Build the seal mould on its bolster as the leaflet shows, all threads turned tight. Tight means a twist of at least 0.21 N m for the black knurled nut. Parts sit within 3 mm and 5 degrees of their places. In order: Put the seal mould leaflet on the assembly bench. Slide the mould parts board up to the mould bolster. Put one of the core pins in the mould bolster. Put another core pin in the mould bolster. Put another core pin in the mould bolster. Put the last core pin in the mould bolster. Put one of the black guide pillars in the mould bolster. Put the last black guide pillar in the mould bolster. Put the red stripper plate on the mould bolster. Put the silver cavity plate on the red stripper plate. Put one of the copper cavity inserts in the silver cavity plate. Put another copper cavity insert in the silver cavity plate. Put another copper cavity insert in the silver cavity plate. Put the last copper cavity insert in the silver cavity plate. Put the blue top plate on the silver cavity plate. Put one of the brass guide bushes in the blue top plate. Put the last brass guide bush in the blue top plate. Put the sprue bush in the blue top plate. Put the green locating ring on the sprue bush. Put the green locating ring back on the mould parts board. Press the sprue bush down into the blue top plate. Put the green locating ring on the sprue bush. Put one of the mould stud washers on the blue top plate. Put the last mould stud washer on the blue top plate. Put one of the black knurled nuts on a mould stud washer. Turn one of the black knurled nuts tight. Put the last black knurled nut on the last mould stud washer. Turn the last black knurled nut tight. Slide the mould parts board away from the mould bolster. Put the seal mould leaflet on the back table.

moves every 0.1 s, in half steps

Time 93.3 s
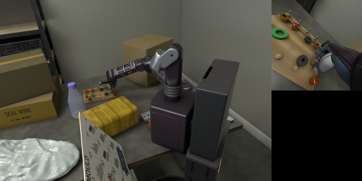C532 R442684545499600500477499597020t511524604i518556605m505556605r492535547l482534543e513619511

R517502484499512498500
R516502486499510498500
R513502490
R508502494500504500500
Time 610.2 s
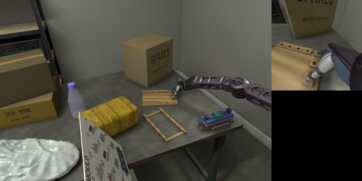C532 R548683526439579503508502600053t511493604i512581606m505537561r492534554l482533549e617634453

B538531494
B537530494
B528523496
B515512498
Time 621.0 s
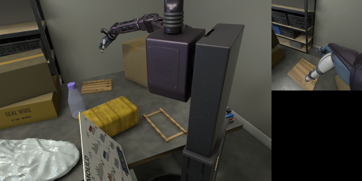C532 R432611566451585481466502594080t512494604i518586605m503586605r489586602l477585587e519563518

R489496441504464485500t500503500i500497500m500499500r500497500l500498501
R489498441504464485500t501518502i500492502m500494501l500498501
R489496441503466483500t500495499i500503499m500498500r500498500l500502499e491490495
R491496440503466483500t500504500i500498500m500498500r500498500l500498501e487486495
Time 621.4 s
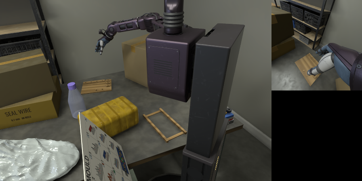C532 R430611555467590473444505583062t513507607i518581607m503581606r489583602l476584588e518562518

R489496441504464485500t501519498i499489501m500495500r500497500l500496502
R489496441504464485500t500496498i500503498m500497499l500497501
R489498441504464485500t500491499i500504498m500499500r500497500l500498501
R489496441504466485500t500508498i500500499m500493500l500498501
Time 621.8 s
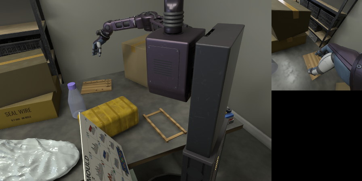C532 R428611543485594469426510566059t513506605i517575608m503578605r489580602l476581589e515560516

R489498441506466484500t500497499i500504498m500497500r500496500l500497502
R489496441504466485500t500503500r500498500
R488496439504464485500t501518496i500496498m500493499r500497500l501496501
R488496439503464483500t500496499i501505497m500499500r500498500
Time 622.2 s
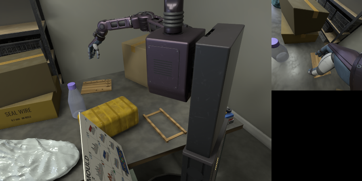C532 R426611531503596471413517546048t513513605i517574608m503573605r489576602l477576591e510559514

R490498438503464483500t500493499i501501497m500499500r500496500l500498500
R491498440504466485500i501501498
R488498439504466485500t500497500i500495500m500498500r500497500l499499500e465492475
R488496439506466484500i500496500r500498500l500499500e459488471
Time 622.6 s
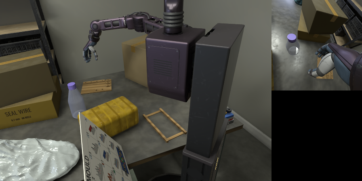C532 R425611519521595476407527524053t513507604i518573605m503572605r489572602l478571593e502558509

R488498439504466485500t500504500i500498500m500499500r500497500l499500499
R490498443504468485500t501516499i500493500m500497500l499502499
R492498453503472488500t500505500i500498500m500499500r500498500l499503498
R496498464503480492500t499498500m500498500l500500499
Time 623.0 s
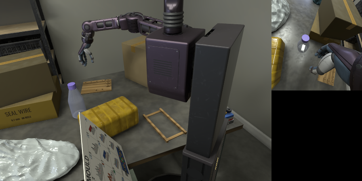C532 R423610508535592486407536503038t513517604i518567605m503569605r490570602l478568593e495558503

R499500476502488495500l499503499
R501498488501494497500
R500498496t500498500
hold
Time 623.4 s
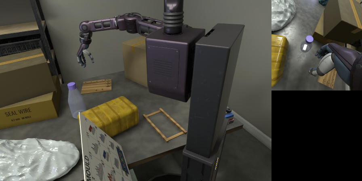C532 R423610506538592488408538498045t512511604i518568605m503569605r490569602l477568594e493558502

hold
hold
Rl499503499 B496502505
Rl499503499 B489507515
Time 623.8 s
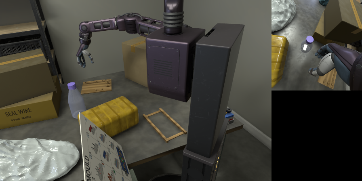C532 R422611504538592488408538497046t512510604i518568605m503569605r490569602l477568594e493558501

Rl499503499 B479512527
Rl500503499 B469516539
B460520550
B453524559
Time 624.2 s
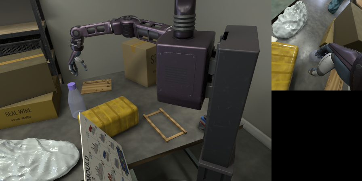C532 R418610474539592494409538485046t512510604i518568605m503569605r490569602l478568593e489557484

Rl499503499 B448527566
Rl499503499 B444528572
Rl499503499 B441529576
Rl499503499 B440530576
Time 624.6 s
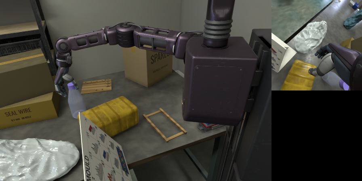C532 R420610423540592502414538466046t512510604i518568605m503569605r490569602l478568594e487558449

Rl499503499 B441529574
Rl499504499 B443528571
B447526567
B454524559
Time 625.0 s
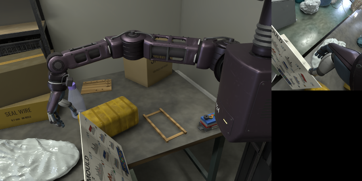C532 R433610376538592511423538449046t512510604i518568605m503569605r490569602l477569593e493558414

Rl500502498 B462520549
Rl500503499 B469516540
Rl500500499 B478512529
Rl500501499 B488507516
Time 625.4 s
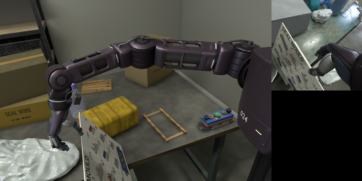C532 R444610353537592515429538441046t512510604i518568605m503569605r490569602l477570592e500558394

hold
hold
R498502501
hold
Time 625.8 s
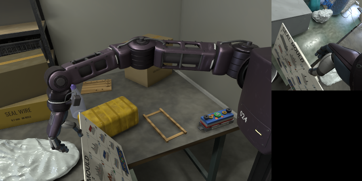C532 R443611353537592515429538441046t512510604i518568605m503569605r490569602l477571592e500558393

hold
R510512500
R511528507
R512538509500502500500
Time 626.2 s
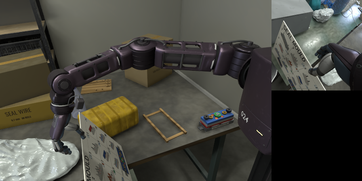C532 R444614353537592515429538441046t512510604i518568605m503569605r490569602l477571592e501559395

R514538509t500501500r500498500l500498500
R515534506t501511500i500495500m500497500
R516528504t500504500m500495500r500496500l500496500
R516524502t501514498i500492499m500496499
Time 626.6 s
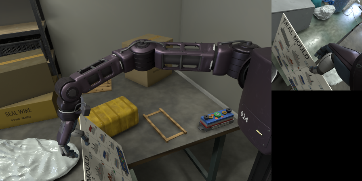C532 R447621355537592514429538441036t513516604i518564605m503565605r490566602l477567592e501562399

R514522503t500501500i500497500m500496500r500496500l500496500
R514520503t500508499i500496500m500498500r500496500l500497500
R512516501t501521494i499488498m500493499
R508510500t499496500i500501500m500499500
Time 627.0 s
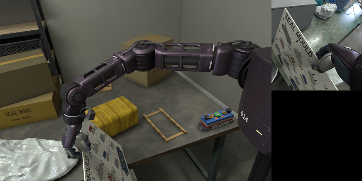C532 R449625356537592514429538441013t513532601i517555604m503560604r490562602l477564592e502564402

Rt499490502
R502500498
Rt500501501i500497500m500496500r500495500l500495500
Rt500505500i500496500
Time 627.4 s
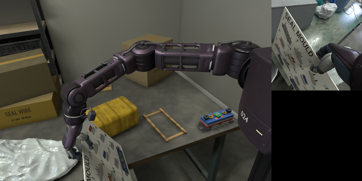C532 R449626356537592514429538441026t512521605i518559605m503559605r490559602l477561592e502564402

Ri500496500r500495500l500495500
Rt500504500i500496500m500496500r500495500l500495500
Rt500503500i500496500m500496500r500495500l500495500
Rt500503500i500496500m500496500r500495500l500495500
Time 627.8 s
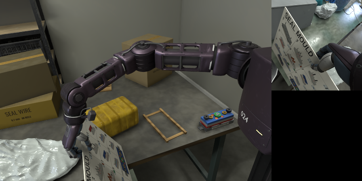C532 R449626356537592514429538441016t513526604i518554605m503554605r490553602l477555592e502564402

Rt500504500i500496500m500496500r500495500l500495500
Rt500504500i500496500m500496500r500495500l500495500
Rt500504500i500496500m500496500r500495500l500495500
Rt500504500i500496500m500496500r500495500l500495500
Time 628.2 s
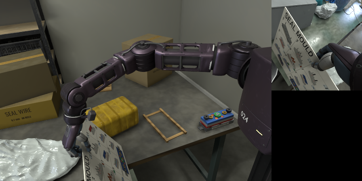C532 R449626356537592514429538441007t513530604i518549605m503549605r490547602l477549592e502564402

Rt500504500i500496500m500496500r500495500l500495500
Rt500504500i500495500m500496500r500496500l500495500
Rt500502500i500501500m500496500
Rt500500499i500501499m500495500
